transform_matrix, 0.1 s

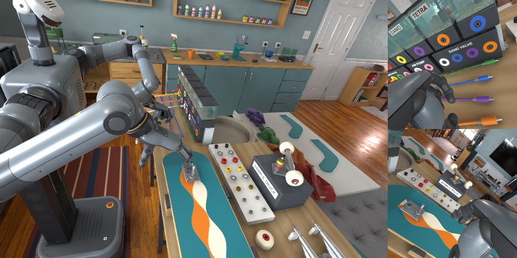R 444 -421 1174, 0 0 -100, 100 0 0, 96, tips 17 -13 122, 29 106 123, 6 107 125, -18 107 121. L 486 47 989, 5 -7 -100, -85 -53 -1, 7, tips 17 -30 108, 25 -63 109, 6 -44 75, -13 -40 67. Base. Camera 393 -825 1570, 24 79 -56, 97 -21 12
right matrix: 0.000 1.000 -0.003 0.444 1.000 0.000 -0.005 -0.421 -0.005 -0.003 -1.000 1.174; gripper: 0.096; thumb: 0.017 -0.013 0.122; index: 0.029 0.106 0.123; middle: 0.006 0.107 0.125; ring: -0.018 0.107 0.121
left matrix: 0.531 -0.846 0.053 0.486 -0.843 -0.533 -0.073 0.047 0.090 -0.005 -0.996 0.989; gripper: 0.007; thumb: 0.017 -0.030 0.108; index: 0.025 -0.063 0.109; middle: 0.006 -0.044 0.075; ring: -0.013 -0.040 0.067
base: 0.000 0.000 0.000

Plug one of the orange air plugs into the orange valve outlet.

right matrix: 0.001 1.000 -0.004 0.444 1.000 -0.001 -0.004 -0.421 -0.004 -0.004 -1.000 1.175
left matrix: 0.509 -0.859 0.050 0.486 -0.856 -0.511 -0.074 0.030 0.090 -0.005 -0.996 0.973; middle: 0.006 -0.044 0.074; ring: -0.013 -0.041 0.067
